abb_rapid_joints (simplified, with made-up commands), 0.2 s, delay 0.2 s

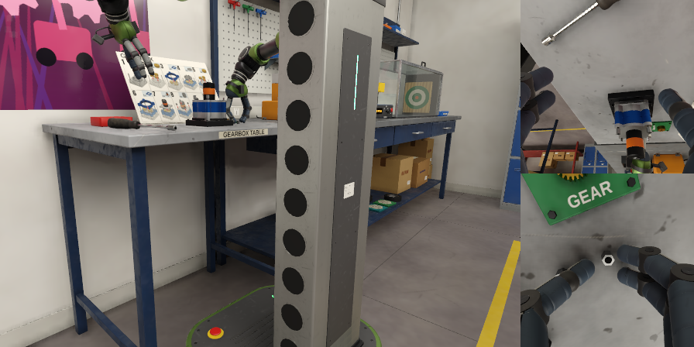R joints 9 -5 84 34 -75 86, 441 -233 869, 4 -13 -99, -24 -96 11, 20, tips 0 -20 145, 12 17 147, -12 16 146. L joints 14 -16 114 36 -72 156, 400 188 1012, -10 -36 -93, 97 -26 0, 96, tips 0 57 146, 12 -56 146, -12 -56 146. Torso joints 834. Base. Camera -528 671 918, 67 -72 -20, -73 -68 1
T_ROB_R: MoveAbsJ [8.9,-4.6,84.0,34.3,-75.1,85.6], v10, fine, tool0;
T_ROB_R: g_MoveTo 19.9;
T_ROB_R: Set_thumb [0.0,-20.2,145.1];
T_ROB_R: Set_index [11.5,17.3,146.8];
T_ROB_R: Set_middle [-11.5,16.2,146.2];
T_ROB_L: MoveAbsJ [13.6,-15.6,114.4,36.1,-71.6,156.4], v10, fine, tool0;
T_ROB_L: g_MoveTo 95.6;
T_ROB_L: Set_thumb [0.0,57.0,145.6];
T_ROB_L: Set_index [11.5,-55.7,146.4];
T_ROB_L: Set_middle [-11.5,-55.7,146.4];
Set_torso [833.6];
Set_base [0.0,0.0,0.0];

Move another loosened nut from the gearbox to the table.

T_ROB_R: MoveAbsJ [8.8,-6.4,94.4,33.3,-82.2,90.5], v300, fine, tool0;
T_ROB_R: g_MoveTo 18.7;
T_ROB_R: Set_thumb [0.0,-19.2,145.6];
T_ROB_R: Set_index [11.5,17.7,147.1];
T_ROB_R: Set_middle [-11.5,16.6,146.2];
T_ROB_L: MoveAbsJ [13.6,-15.7,114.5,36.1,-71.6,156.4], v10, fine, tool0;
T_ROB_L: g_MoveTo 95.7;
T_ROB_L: Set_thumb [0.0,57.2,145.5];
T_ROB_L: Set_index [11.5,-55.5,146.3];
T_ROB_L: Set_middle [-11.5,-55.5,146.3];
Set_base [0.0,0.1,0.0];
